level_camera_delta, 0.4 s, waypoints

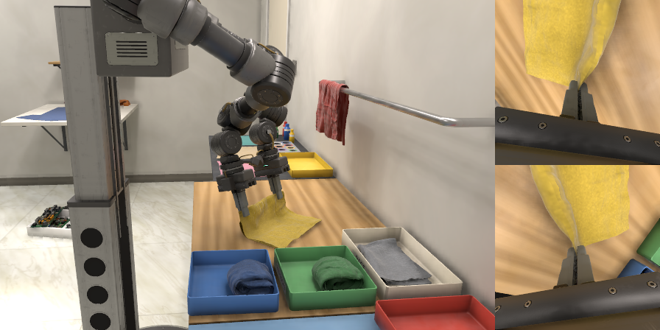R -6 468 1126, 25 95 -19, 75 -32 -58, 3. L 104 469 1274, 25 95 -18, -75 31 58, 2. Base. Camera 537, 0 28 96, 100 -1 0

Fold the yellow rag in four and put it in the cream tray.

R484531512500500499497 L484530513499500499498 B500500500
